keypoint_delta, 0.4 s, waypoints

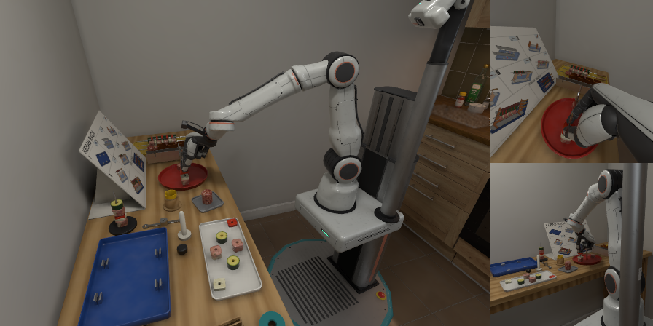R -244 538 942, -41 90 -15, -34 0 94, 0, tips 21 56 177, 23 84 178, 10 63 94, -14 59 84, -31 58 76. Base. Camera 1481, 0 48 87, 100 0 0

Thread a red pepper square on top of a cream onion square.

R500520500502500495499500504t501504499i501496499m500500499r500500499l501500499 B500500500
